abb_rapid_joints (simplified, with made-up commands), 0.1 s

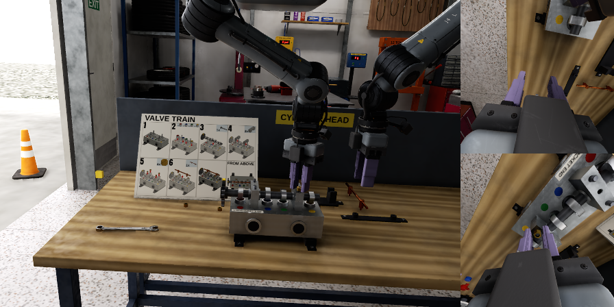R joints 53 -8 -118 76 -60 -30 -146, 234 81 155, 0 0 -100, -62 -79 0, 22. L joints 67 44 -125 111 -45 -31 58, 276 231 200, 0 0 -100, -100 0 0, 46. Torso joints 716. Base. Camera 1118 -81 495, -96 -3 -28, -5 100 4
T_ROB_R: MoveAbsJ [53.5,-8.3,-118.1,76.2,-59.9,-29.9,-146.5], v10, fine, tool0;
T_ROB_R: g_MoveTo 22.1;
T_ROB_L: MoveAbsJ [67.4,44.4,-125.0,110.9,-44.9,-31.3,58.4], v10, fine, tool0;
T_ROB_L: g_MoveTo 46.2;
Set_torso [716.3];
Set_base [0.0,0.0,0.0];

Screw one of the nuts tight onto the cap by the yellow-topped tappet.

T_ROB_R: MoveAbsJ [53.5,-8.3,-118.1,76.3,-59.9,-30.0,-146.3], v10, fine, tool0;
T_ROB_R: g_MoveTo 0.2;
Set_base [-0.1,-0.1,0.0];
